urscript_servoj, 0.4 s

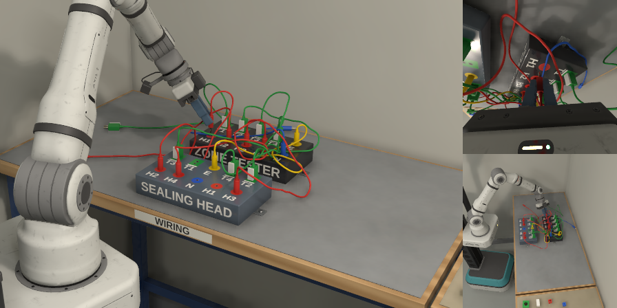R joints -31 33 98 -43 50 105, 619 197 102, 37 -39 -84, 72 70 -1, 11. Torso joints 481. Base. Camera -534 -1001 805, 65 63 -43, 70 -71 2
servoj([-0.5377, 0.5824, 1.7051, -0.7563, 0.8755, 1.8383])
rq_move(229)
set_torso([0.481])
set_base([0.000, 0.000, 0.0000])

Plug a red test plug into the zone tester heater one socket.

servoj([-0.5381, 0.5952, 1.6994, -0.7581, 0.8707, 1.8439])
rq_move(255)
